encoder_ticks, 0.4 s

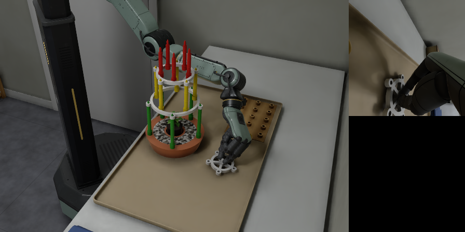R joints 66 44 49 -41 -66 13, 251 -735 43, -56 -8 -83, 13 -99 0, 0, tips 19 44 149, 22 67 151, 8 53 82, -13 49 73. Torso joints 588. Base. Camera -276 -1494 907, 33 72 -60, 91 -41 0
2798,2554,2608,1577,1297,2191,0,19,44,149,22,67,151,8,53,82,-13,49,73,588,0,0,2048

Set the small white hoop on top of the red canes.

2798,2554,2654,1590,1261,2158,0,20,48,148,23,62,149,8,53,81,-13,49,72,588,0,0,2048
